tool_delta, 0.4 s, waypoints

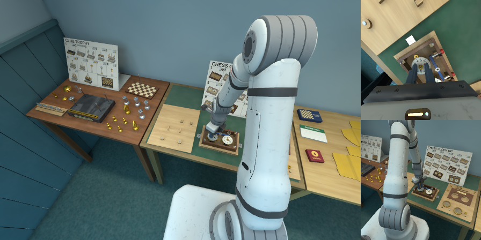R 174 702 448, 0 100 0, 67 0 74, 18. Base. Camera 764, 0 79 61, 100 0 0

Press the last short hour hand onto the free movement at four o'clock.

R498500498499501500500 B500500500
